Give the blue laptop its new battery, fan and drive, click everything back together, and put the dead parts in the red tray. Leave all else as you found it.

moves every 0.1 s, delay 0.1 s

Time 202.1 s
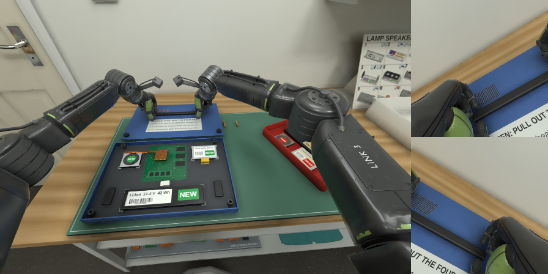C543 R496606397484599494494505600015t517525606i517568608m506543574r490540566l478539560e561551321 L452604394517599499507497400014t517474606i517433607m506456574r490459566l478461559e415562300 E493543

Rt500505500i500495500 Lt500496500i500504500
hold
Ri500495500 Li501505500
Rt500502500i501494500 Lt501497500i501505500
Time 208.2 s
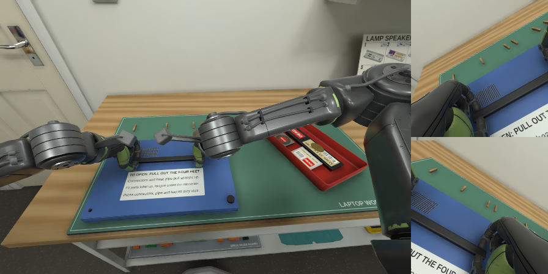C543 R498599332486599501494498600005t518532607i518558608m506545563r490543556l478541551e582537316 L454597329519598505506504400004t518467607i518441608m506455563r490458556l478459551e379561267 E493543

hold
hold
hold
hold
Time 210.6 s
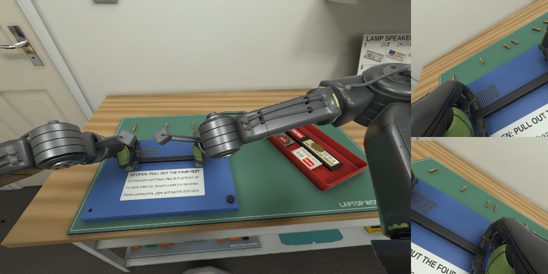C543 R498599332486599501494498600005t517532607i518559609m506545563r490543556l478542551e582537316 L454597329519598505506504400004t518467607i518441608m506455563r490458556l478459551e379561267 E493543

hold
hold
hold
hold
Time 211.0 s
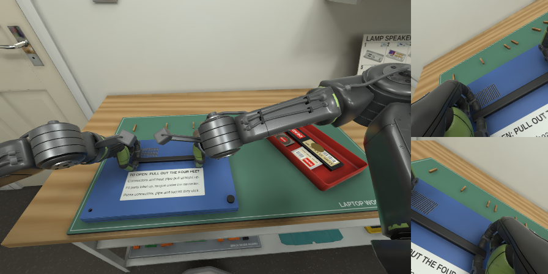C543 R498599332486599501495498600005t517532607i518559609m506545563r490543556l478542551e582537316 L454597329519598505506504400004t518468607i518441608m506455563r490457556l478458551e379561267 E493543

hold
hold
hold
hold
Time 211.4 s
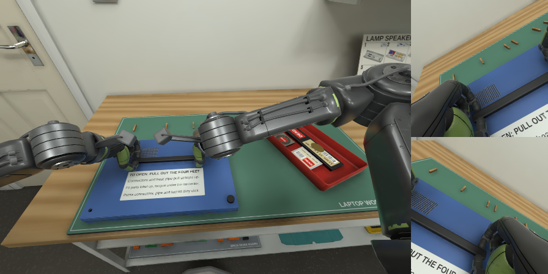C543 R498599332486599501495498600005t517532607i518559609m506545563r490543556l478542551e582537316 L454597329519598505506504400004t518468607i518441608m506455563r490457556l478458551e379561267 E493543

hold
hold
hold
hold
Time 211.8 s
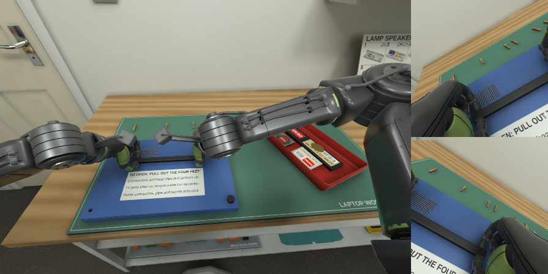C543 R498599332486599501495498600005t517532607i518559609m506545563r490543556l478542551e582537316 L454597329519598505506504400004t518468607i518441608m506455563r490457556l478458551e379561267 E493543

hold
hold
hold
hold
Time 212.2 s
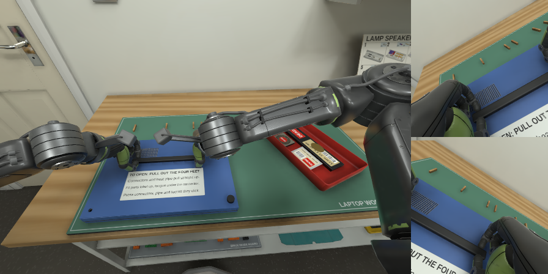C543 R498599332486599501495498600005t517532607i518559609m506545563r490543556l478542551e582537316 L454597329519598505506504400004t518468607i518441608m506455563r490457556l478458551e379561267 E493543

hold
hold
hold
hold
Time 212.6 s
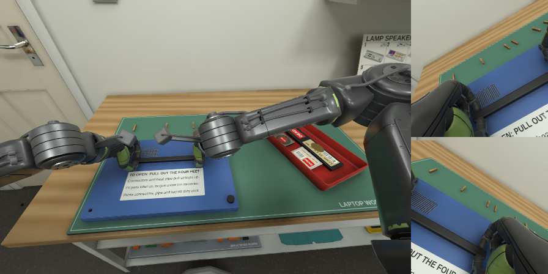C543 R498599332486599501495498600005t517532607i518559609m506545563r490543556l478542551e582537316 L454597329519598505506504400004t518468607i518441608m506455563r490457556l478458551e379561267 E493543

hold
hold
hold
hold
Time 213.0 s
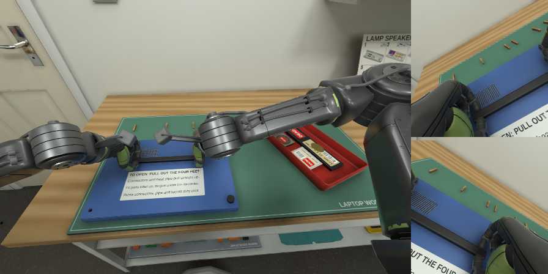C543 R498599332486599501495498600005t517532607i518559609m506545563r490543556l478542551e582537316 L454597329519598505506504400004t518468607i518441608m506455563r490457556l478458551e379561267 E493543

hold
hold
hold
hold
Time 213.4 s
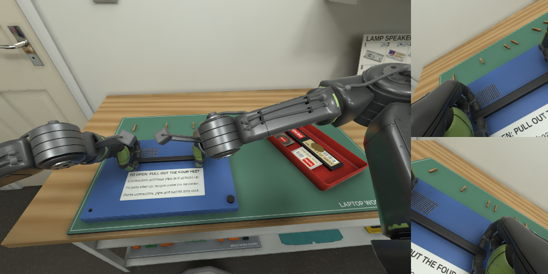C543 R498599332486599501495498600005t517532607i518559609m506545563r490543556l478542551e582537316 L454597329519598505506504400004t518468607i518441608m506455563r490457556l478458551e379561267 E493543

hold
hold
hold
hold
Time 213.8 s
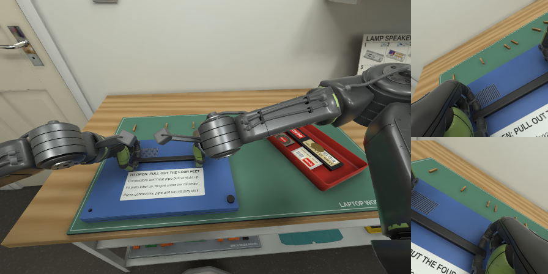C543 R498599332486599501495498600005t517532607i518559609m506545563r490543556l478542551e582537316 L454597329519598505506504400004t518468607i518441608m506455563r490457556l478458551e379561267 E493543

hold
hold
hold
hold
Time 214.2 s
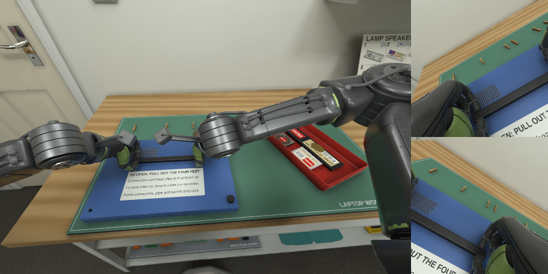C543 R498599332486599501495498600005t517532607i518559609m506545563r490543556l478542551e582537316 L454597329519598505506504400004t518468607i518441608m506455563r490457556l478458551e379561267 E493543

hold
hold
hold
hold
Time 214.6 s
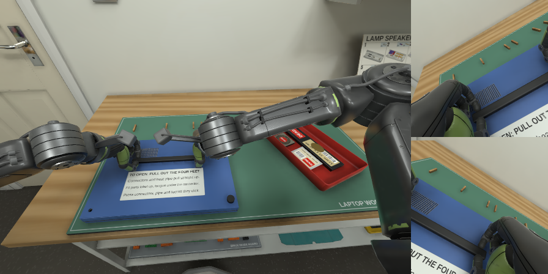C543 R498599332486599501495498600005t517532607i518559609m506545563r490543556l478542551e582537316 L454597329519598505506504400004t518468607i518441608m506455563r490457556l478458551e379561267 E493543

hold
hold
hold
hold
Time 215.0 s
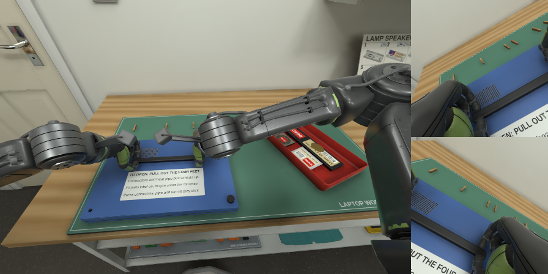C543 R498599332486599501495498600005t517532607i518559609m506545563r490543556l478542551e582537316 L454597329519598505506504400004t518468607i518441608m506455563r490457556l478458551e379561267 E493543

hold
hold
hold
hold
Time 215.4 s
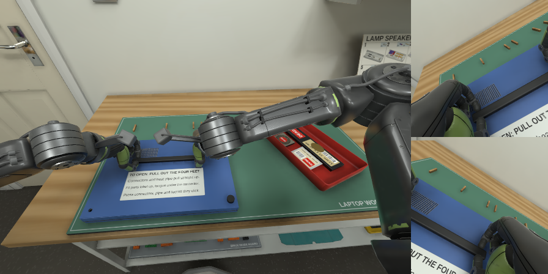C543 R498599332486599501495498600005t517532607i518559609m506545563r490543556l478542551e582537316 L454597329519598505506504400004t518468607i518441608m506455563r490457556l478458551e379561267 E493543

hold
hold
hold
hold
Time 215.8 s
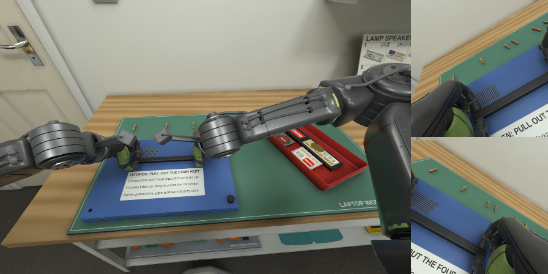C543 R498599332486599501495498600005t517532607i518559609m506545563r490543556l478542551e582537316 L454597329519598505506504400004t518468607i518441608m506455563r490457556l478458551e379561267 E493543

hold
hold
hold
hold
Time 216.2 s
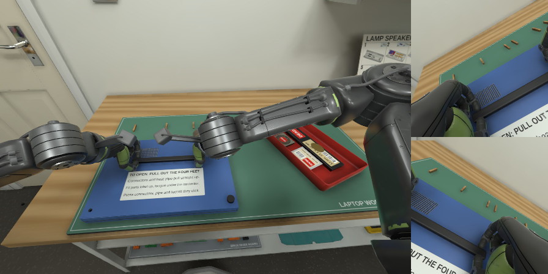C543 R498599332486599501495498600005t517532607i518559609m506545563r490543556l478542551e582537316 L454597329519598505506504400004t518468607i518441608m506455563r490457556l478458551e379561267 E493543

hold
hold
hold
hold
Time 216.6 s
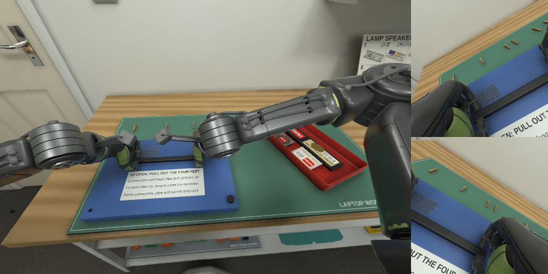C543 R498599332486599501495498600005t517532607i518559609m506545563r490543556l478542551e582537316 L454597329519598505506504400004t518468607i518441608m506455563r490457556l478458551e379561267 E493543

hold
hold
hold
hold
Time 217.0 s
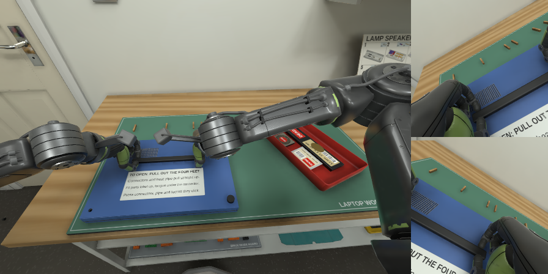C543 R498599332486599501495498600005t517532607i518559609m506545563r490543556l478542551e582537316 L454597329519598505506504400004t518468607i518441608m506455563r490457556l478458551e379561267 E493543

hold
hold
hold
hold
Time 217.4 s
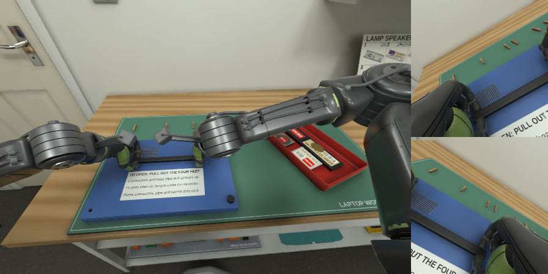C543 R498599332486599501495498600005t517532607i518559609m506545563r490543556l478542551e582537316 L454597329519598505506504400004t518468607i518441608m506455563r490457556l478458551e379561267 E493543

hold
hold
hold
hold
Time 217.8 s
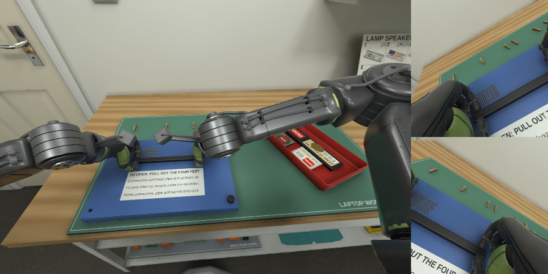C543 R498599332486599501495498600005t517532607i518559609m506545563r490543556l478542551e582537316 L454597329519598505506504400004t518468607i518441608m506455563r490457556l478458551e379561267 E493543

hold
hold
hold
hold
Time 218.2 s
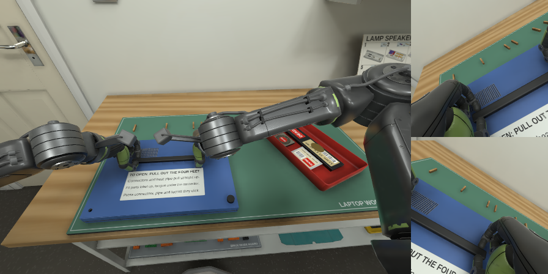C543 R498599332486599501495498600005t517532607i518559609m506545563r490543556l478542551e582537316 L454597329519598505506504400004t518468607i518441608m506455563r490457556l478458551e379561267 E493543

hold
Rt499512492
hold
hold
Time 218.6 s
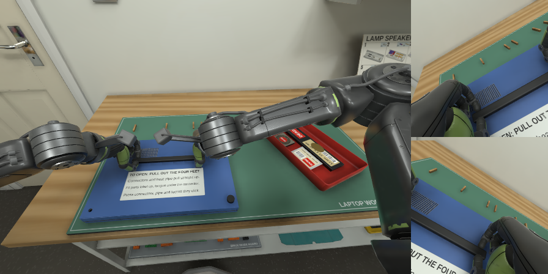C543 R498599332486599501495498600005t517532607i518559609m506545563r490543556l478542551e582537316 L454597329519598505506504400004t518468607i518441608m506455563r490457556l478458551e379561267 E493543

hold
hold
hold
hold
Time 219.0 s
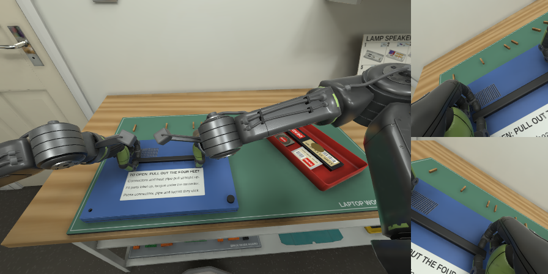C543 R498599332486599501495498600005t517532607i518559609m506545563r490543556l478542551e582537316 L454597329519598505506504400004t518468607i518441608m506455563r490457556l478458551e379561267 E493543

hold
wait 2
R501499500 L501499500500500500500
hold
hold
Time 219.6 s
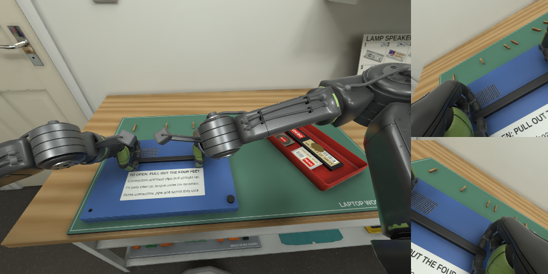C543 R498599332486599501495498600005t517532607i518559609m506545563r490543556l478542551e582537316 L454597329519598505506504400004t518468607i518441608m506455563r490457556l478458551e379561267 E493543

L500499499
L501498499
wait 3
Rt499510494i502489495 L501499499t499490494i502510494
Rt500504497i501495498 Lt500495498i501504498
Rt500499500i500501500 Lt500501500i500499500
Rt500497500i499503500 Lt500503500i500497500
Rt500495500i499505500 Lt500505500i499495500
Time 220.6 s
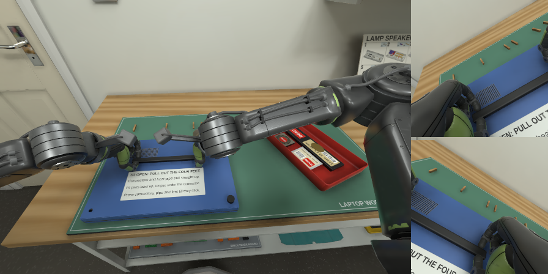C543 R498599332486599501495498600006t517532607i518560609m506545563r490543556l478542551e582537315 L454597329519598505506504400006t518468607i518440609m506455563r490457556l478458551e379561267 E493543

Rt500493501i499508499m500499504r500498504l500498503 Lt500507501i499492499m500501504r500501502l500502503
Rt500497500i499506499m500498507l500499503 Lt500503499i499495499m500502507r500502506l500501503
Rt500500499i500503499m500498507r500498507l501498505 Lt500500499m500502507l501502506
Rm500500506 Lm500500506l501501503
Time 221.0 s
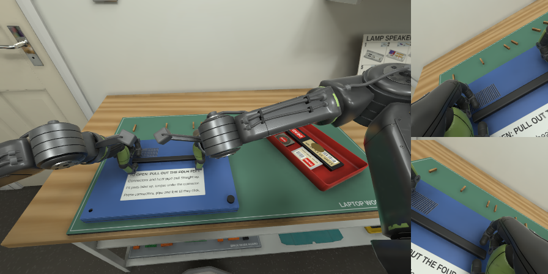C543 R498599332486599501495498600015t517526607i517567608m506543568r490541559l478541553e582537315 L454597329519598505506504400014t518474607i517433608m506457568r490459560l478459553e379561267 E493543

Ri500499500m500500505r500500504l500500503 Lm500499504r500500502
Rr500500502l500500503 Lm500499503r500500502l500500502
R501494500500499500500m500500502r500500502l500500502 L499494500r500500502
R502488501500498500500 L497489502499502501500r500500502
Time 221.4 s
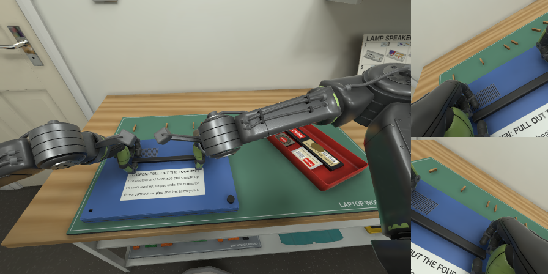C543 R498599332486599501494498600013t517527606i517567608m506543574r490541564l478540558e582537315 L454597329519598505506503400013t518473606i517433608m506457573r490459563l478460557e379561267 E493543

R507486509500492498500r500500501l501500501 L492486508499508503500r500500502l500500502
R513488518500484496500 L486487516500515505500
R519492526500478495500 L480491524500522507500l501500501
R522496530501473495500l500499501 L476496528500527508500
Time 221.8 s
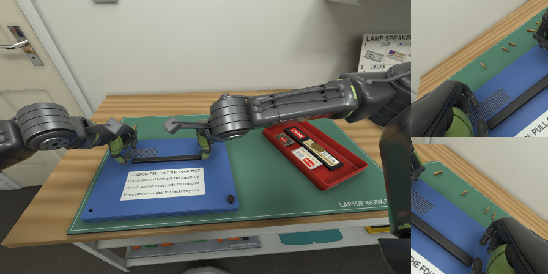C543 R502594337490600498477499597013t517527606i517567608m506543574r490541566l479540559e588536313 L449592334514599501489502401013t518473606i517433608m506456574r490459566l478460559e378558266 E493543

R521498529502474495500e524504488 L476498527502526508500
R518499525503477495500 L479499523503523507500l500501500
R514498518503483496500 L485499516502517506500
R510499511502488498500 L490499510502511504500
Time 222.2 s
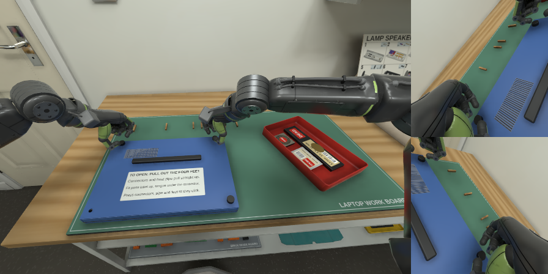C543 R510593349498600499444500583013t517527606i517567608m506543574r490541566l479539560e598538307 L438592345503600499455500411013t518473606i517433608m506456574r490459566l479461559e378558267 E493543

R505498505 L495498505502506502500
R502499501501498500500
hold
L500499499500500500500
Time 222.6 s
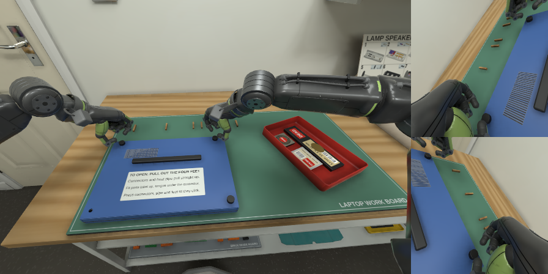C543 R512593352500600500438500578013t517527606i517567608m506543574r490541566l479539560e601539306 L436592348500600501448501415013t518473606i517433608m506456574r490459566l478461559e379558268 E493543

hold
Rt501503500i501496500 Lt500497500i501503500
R501500500t501505500i501495500 L501500499t500495500i501505500
R501502500500500499500i500495500 L501502499
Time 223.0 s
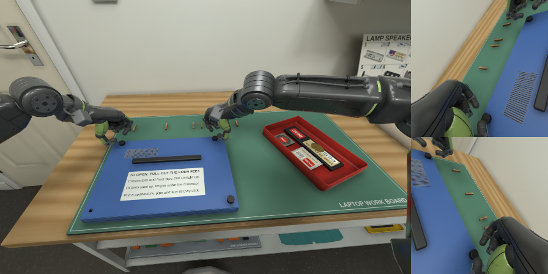C543 R512593352500600500438500578011t517528606i518565608m506543574r490541566l479539560e601539306 L436592348500600500448500415011t518471606i518434608m506456574r490459566l478461559e379558268 E493543

R501503500t500503500i500495500 L500502499i500505500
R500503500i501495500 L500502498i500505500
R500502500500499500500t500502500i501495500 L500502498t499499500i500505500
R501502500t500502500i501495500 L500503498500499501500t500498500i501505500
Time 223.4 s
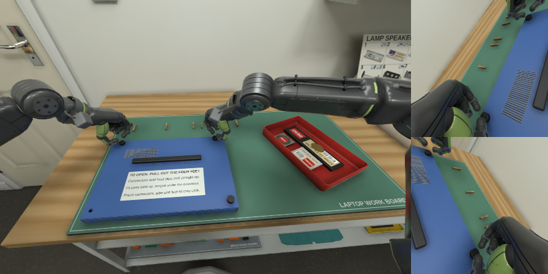C543 R512595352501600500438500578003t518533606i519559608m506543574r490541566l479539560e600540307 L436593347500600500448501415004t518468606i518441608m507456574r490459566l478461559e379559267 E493543

R501503500t500503500i500495500 L500503498t500497500i501505500
R501503500t500503500i500495499 L501503498t500496500i501505500
R501504499t500503500i500496499 L501506499i500505500
R501506499t500503500 L500512498t500497500
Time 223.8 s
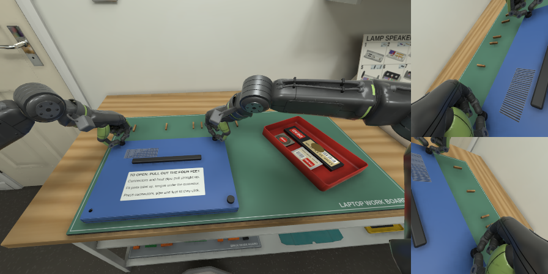C543 R513597353501600500437500578000t518536606i519553608m506543574r490541566l479539560e600540307 L436595347499600500448500414000t518464606i519447608m507456574r490459566l478461559e379559267 E493543

R501508499t500503500 L500515498t500497500
R501512499499500500500t500503501 L499519497
R501516499t500503501 L499520497498500500500
R501520499 L499519498t501498502
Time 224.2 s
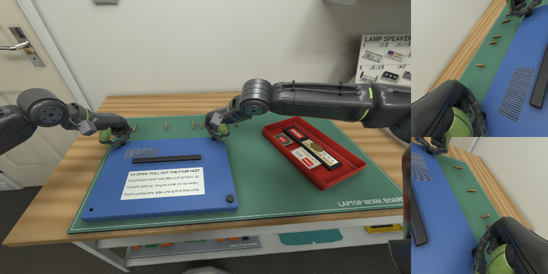C543 R512598354499600501437499578000t517540605i519551606m506543574r490541566l479539560e600542308 L436596348500600503449503414000t517461605i520449606m507456574r490459566l478461559e378561268 E493543

R501521499 L499513499
L500505500
R501514500e498500501 L500495500t501497501e501493502
R501506500t501501500i500500501l500500499 L500486501t501500500
